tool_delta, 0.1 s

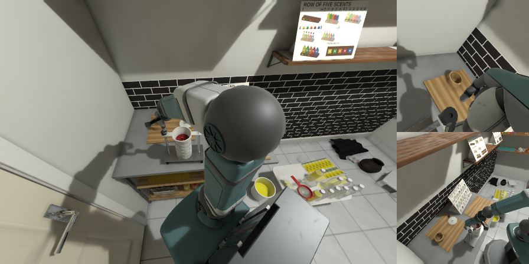R -187 506 474, -5 100 -3, -47 0 88, 28, tips 15 17 125, 15 76 125, 7 44 74. Base. Head -39 49. Camera 1598, 0 75 66, 100 0 0

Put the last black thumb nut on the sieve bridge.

R494506490500500501501t500500500i500500500m500500500
